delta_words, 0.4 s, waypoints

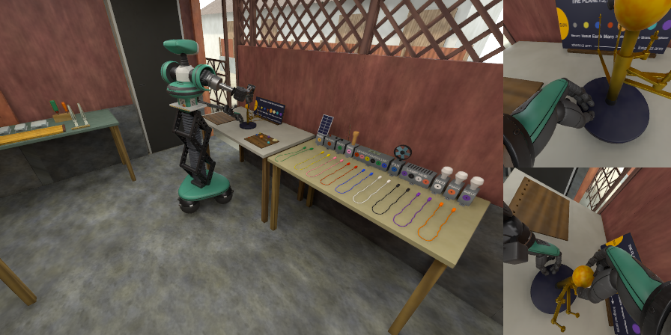R -44 646 2205, 0 100 -1, -21 1 98, 27, tips 14 18 124, 16 76 126, 7 44 72, -10 40 64, -21 39 58. L -109 818 2218, 49 85 -20, -37 0 -93, 6, tips 15 -36 124, 24 -57 125, 6 -58 125, -10 -41 66, -22 -39 60. Base. Camera 1659, -1 53 85, 100 1 0

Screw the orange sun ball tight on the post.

R away 2 cw 44 close 15t503516497i501485497m500500496r500500496l501501497 L left 1 down 12 away 2 tipleft 1 open 9t501500501i500500501m501483507r500500500l500500500 B501500500
